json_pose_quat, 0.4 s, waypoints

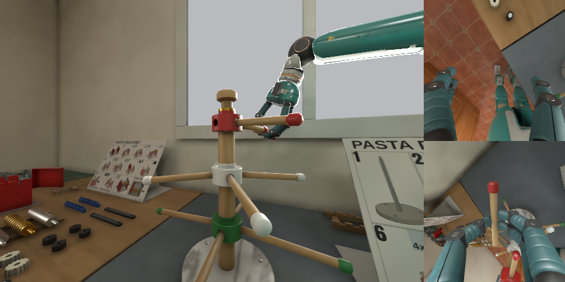R 471 -403 286, 34 22 -91, -92 -11 -37, 7, tips 0 -12 146, 12 12 147, -12 12 147. L 419 178 193, 0 -1 -100, 0 -100 1, 126, tips 0 75 145, 12 -74 147, -12 -74 147. Base. Head -31 0. Camera 186 -46 259, 86 -51 0, -51 -86 0
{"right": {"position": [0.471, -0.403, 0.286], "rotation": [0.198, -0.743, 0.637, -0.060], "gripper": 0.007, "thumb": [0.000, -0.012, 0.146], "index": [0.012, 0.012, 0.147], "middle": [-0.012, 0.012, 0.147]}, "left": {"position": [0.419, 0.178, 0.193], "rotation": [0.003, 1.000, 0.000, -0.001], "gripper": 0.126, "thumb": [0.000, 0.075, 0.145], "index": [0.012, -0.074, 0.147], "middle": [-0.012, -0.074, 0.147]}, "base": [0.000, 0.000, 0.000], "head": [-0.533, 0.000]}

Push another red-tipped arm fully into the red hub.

{"right": {"position": [0.513, -0.306, 0.308], "rotation": [0.156, -0.909, 0.382, -0.059], "gripper": 0.000, "thumb": [0.000, -0.004, 0.142], "index": [0.012, 0.007, 0.144], "middle": [-0.012, 0.004, 0.145]}, "left": {"position": [0.419, 0.178, 0.190], "rotation": [0.003, 1.000, 0.000, -0.003]}}
